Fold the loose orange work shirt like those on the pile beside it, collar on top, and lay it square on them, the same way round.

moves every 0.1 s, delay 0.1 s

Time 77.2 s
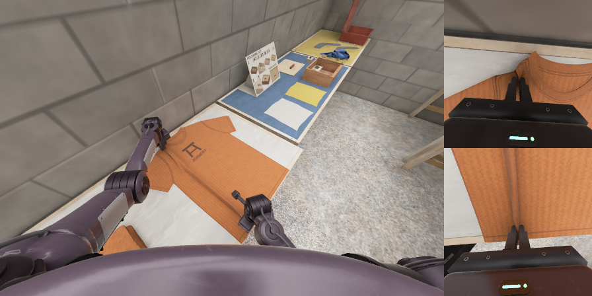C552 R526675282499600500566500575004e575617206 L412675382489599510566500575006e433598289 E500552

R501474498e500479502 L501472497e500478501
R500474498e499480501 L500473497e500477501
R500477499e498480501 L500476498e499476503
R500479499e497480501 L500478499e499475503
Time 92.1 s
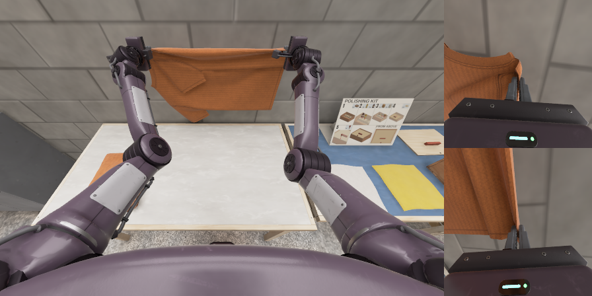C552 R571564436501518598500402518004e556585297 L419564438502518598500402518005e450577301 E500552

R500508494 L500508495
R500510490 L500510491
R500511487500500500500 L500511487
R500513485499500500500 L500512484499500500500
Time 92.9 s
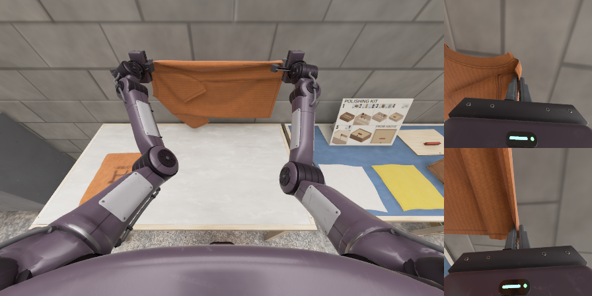C552 R571575427501521598500402521004e553597289 L418575429501521598500402521005e456588295 E500552

R500518480498500499500 L500517480498500500500e503515490
R501519478497500499500 L500519478498500500500e497520487
R500519477497500500500 L499520477497500500500e492523484
R500521475497500500500 L499521475497500500500e490524483
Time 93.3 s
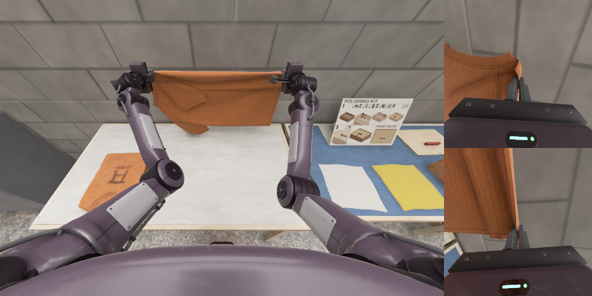C552 R571585417502526597500403526004e552605281 L418585419501526597500403526005e457597288 E500552

R500522474497500500500 L499522474497500500500e492523481
R500522474496500500500 L499523473497500500500e493521481
R500523473496500500500 L500523472496500500500e494519480
R500525471496500500500 L500524472496500500500e498517480
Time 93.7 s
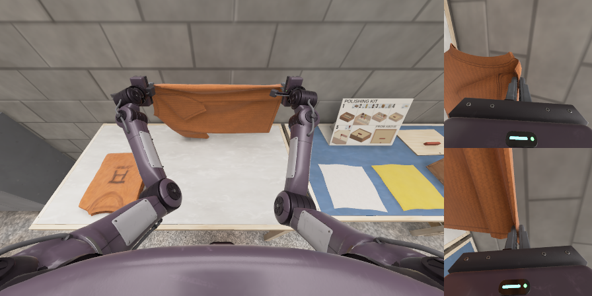C552 R571595406502531595500405531004e550613272 L418595408501531595501405531005e455607278 E500552

R500525470496500500500 L499525471496500500500e496517478
R500525470496500500500 L499525470496500499500e494516477
R500525470496500500500 L499525469496500499500e492516475
R500525470496500500500 L499526469496500500500e492515475
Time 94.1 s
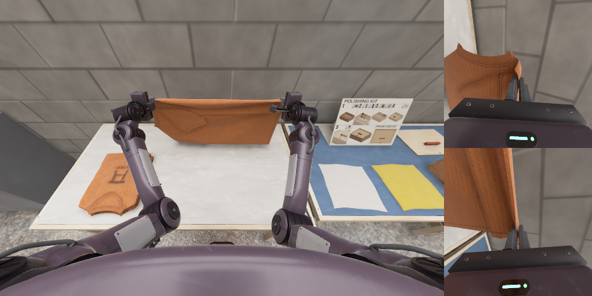C552 R570605395501536593500407536004e547619260 L418605397501536593500407536005e454615267 E500552

R500525470495500500500 L499526470495500500500e490514474
R500526470495500500500 L500526470495500500500e493511474
R501526471496500500500 L500526470496500500500e500509476
R501525471496500500500 L500526470496500500500
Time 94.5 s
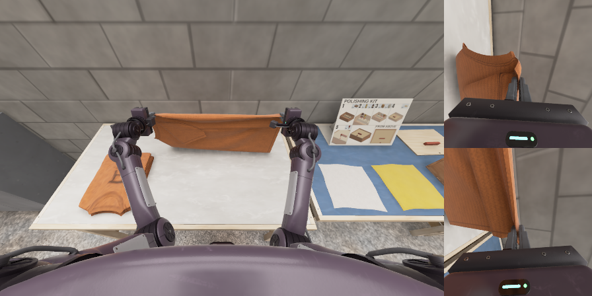C552 R570619380501543590501410543004e544622248 L418619383501543590501410543005e453621255 E500552

R501525471496500500500e505505474 L499525471496500500500e501506477
R500524472496500500500e509504473 L499524472496500500500e492506474
R500524473496500500500 L500524473496500500500e493505475
R500523473496500500500 L500524473496500500500
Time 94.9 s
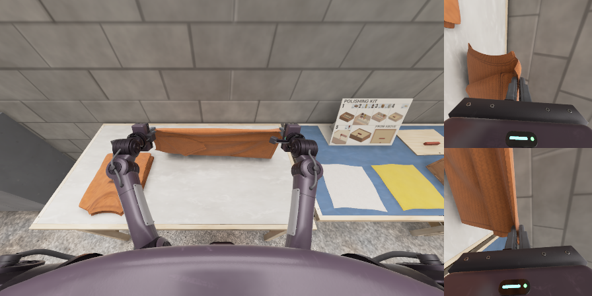C552 R570630368501549587501413549004e545624236 L418630371501549587501413549005e451623243 E500552

R500524473496500500500 L499524473496500500500
R501524473496500500500 L500523473496500500500
R501524473497500500500 L500524473496500500500e493502474
R500525472497500500500e503498475 L499525472497500500500e489501471
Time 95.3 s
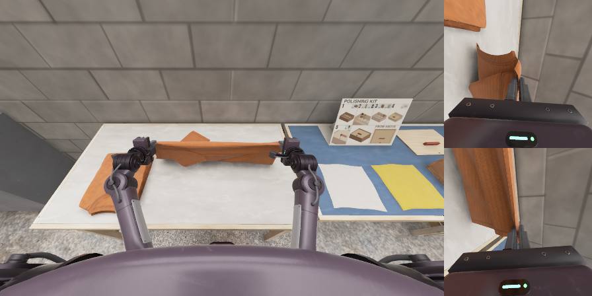C552 R570641357501553585501415553004e544624225 L418641359501554584501416554005e452624232 E500552

R499525471496500500500e511497473 L499525471497500500500e496499475
R500525472496500500500 L500525472496500500500
R501526473496500500500 L501525472496500500500
R501525473496500500500 L500525473496500500500
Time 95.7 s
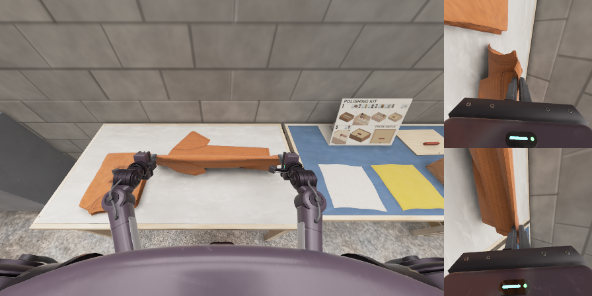C552 R570651346501558582501418558004e546622213 L417651348501558582501418558005e452623221 E500552

R501524473496500500500 L499524473496500500500e499496480
R500524473496500500500 L499524473496499500500e490495475
R500524474497500499500 L499523473497499500500e491495477
R500523474497500499500 L500523474497500500500
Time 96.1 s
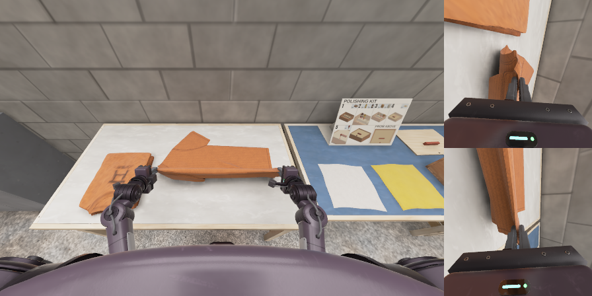C552 R570663333501562578501422562004e545619204 L417663335501563578501422563005e450621211 E500552

R500522475497500500500 L500522476497500500500
R501521477497500500500 L500520477497500500500
R501520479497500500500e504494487 L500520478497500500500
R500519479497500500500e511494486 L500519479497500500500
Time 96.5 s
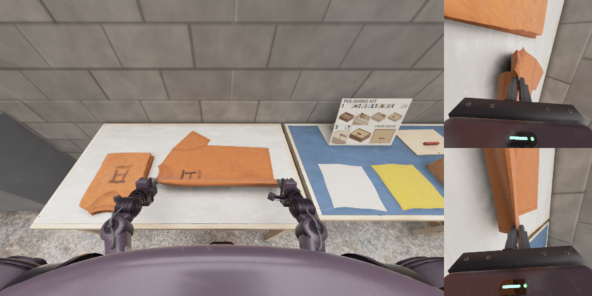C552 R569673323501566575501425566004e546616198 L417673325501566575501425566005e452618205 E500552

R500517480498500500500e509494488 L500517481498500500500
R500516481498500500500 L500516481498500500500
R500515483498501500500 L500515483498500500500
R500514485498500500500 L499514485498500500500e493496490
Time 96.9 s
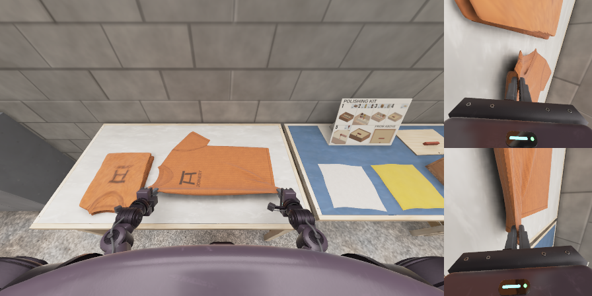C552 R569681316501568573501427568004e547613193 L417681318501568573501427568005e452617201 E500552

R500512486498500500500 L499512486e487495488
R500511488 L500511487499500500500e491496490
R500510489499500500500 L500510488
R501509489 L500509489499500500500
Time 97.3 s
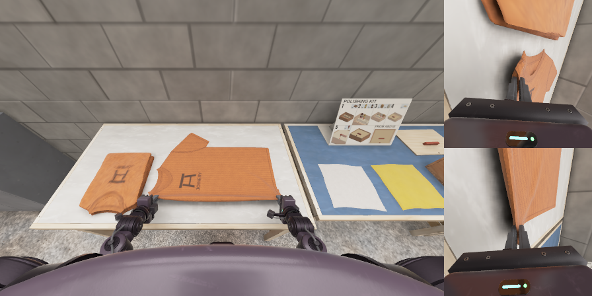C552 R569685311501569572501428569004e547612191 L417685313501569572501428569005e449615197 E500552

R501508490499500500500 L500508491
R500508492 L500507492499500500500
R500507493499500500500 L500507492
R500505493 L500506493
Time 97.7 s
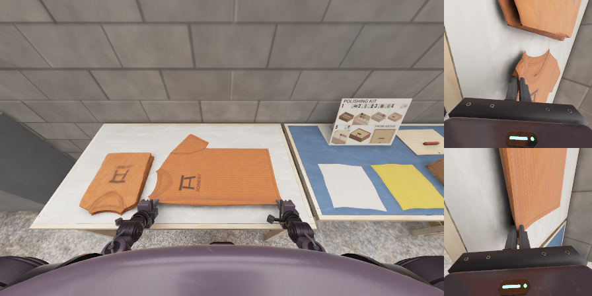C552 R569689307501570571501429570004e547611190 L417689309501570571501429570005e449614196 E500552

hold
R500501498 L500500498499500500500
hold
hold
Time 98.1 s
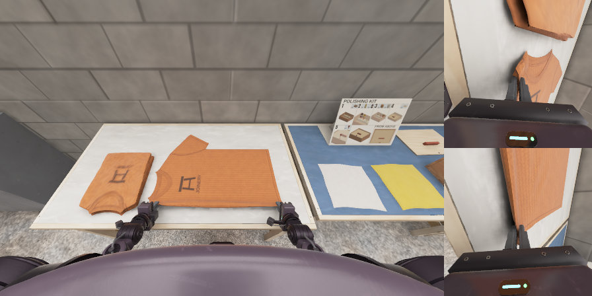C552 R569690306501571571501429571004e547611190 L417690308502571571501429571005e449614196 E500552

hold
hold
R501500500 L500500500
hold
L500500500
L500500500
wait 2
R500499500500500500510 L500499499500499501510
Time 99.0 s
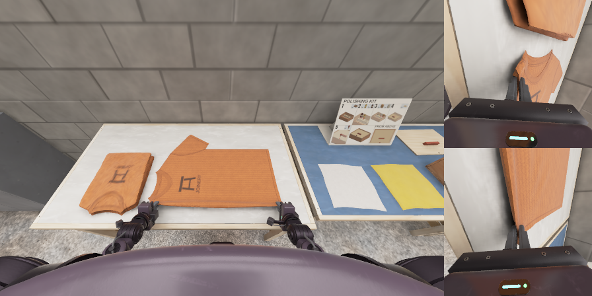C552 R569690306501571571501429571004e548611190 L417690308502571571501429571005e449614196 E500552

R500499500500500500518 L500498499500499501517
hold
R500498499
L500499500
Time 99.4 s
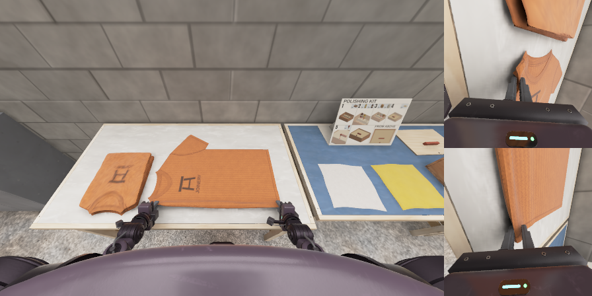C552 R569690306501571571501429571022e548611190 L417690308500571571501429571020e450614196 E500552

hold
R500500498 L500499498
R500499495 L500499495
R500498492 L500498492
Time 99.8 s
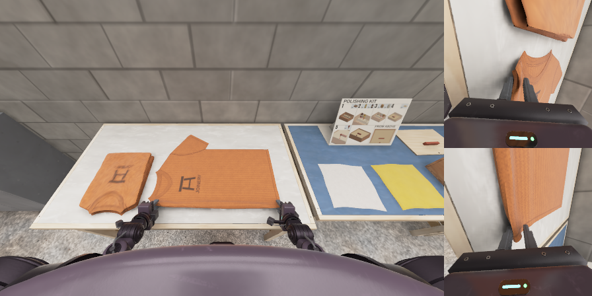C552 R569690305501571571501429571022e548610189 L417690307500571571501429571022e450614195 E500552

R500498490 L500497490
R501497488 L500497487
R501496486 L500496485
R500493484499500500500e495490490 L500493485499500500500
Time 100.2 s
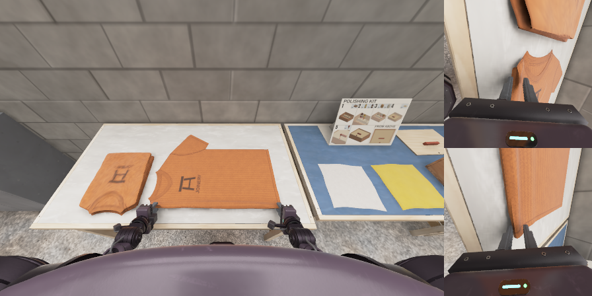C552 R569689301501571571501429571022e547607185 L417689303500571571501429571022e451611191 E500552

R500491484498500500505 L500491485498500500506
R499488486497500500500 L500488486497500500500
R500485489495500500511 L501485488495500500511
R500482493493500500500 L501482493493500500500
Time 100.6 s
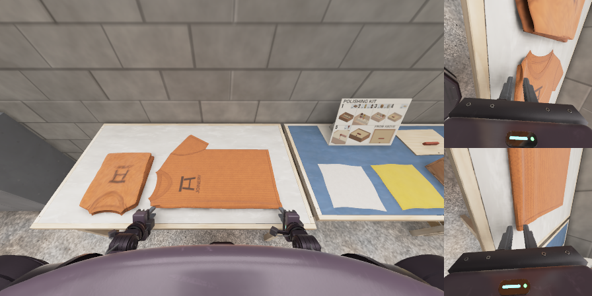C552 R569684295501573568501432573022e545603181 L417684297500573568501432573022e452607187 E500552

R501479499492500500512 L500479499492500500511
R500478506491500500500 L500478506491501500500
R500479510492500500500 L500479510492500500500
R500487507495500500500 L499487507495500500500
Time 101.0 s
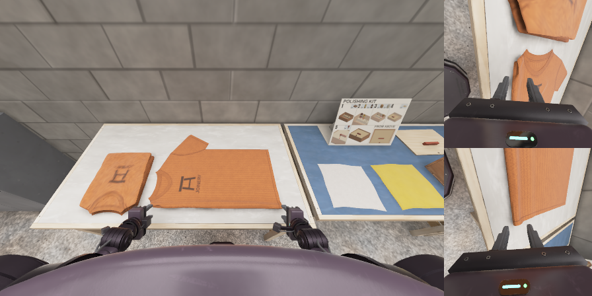C552 R569675295501581558501442581038e547604182 L417675297500581558501442581038e450609188 E500552

hold
hold
hold
R500500507498500500500e499508509 L501500508498500500500
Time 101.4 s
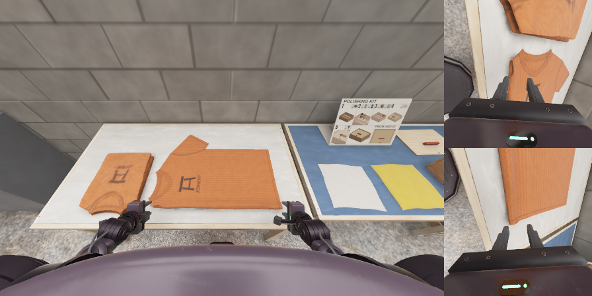C552 R569673296501583556501444583038e548604182 L417673298500583556501444583038e449609189 E500552

R499501517496500500503 L501500517496500500503
R499501524495500501500 L500501524495500500500
R499501527495500501504 L500501526495500500504
R499500528494500500500 L500500528494500500500
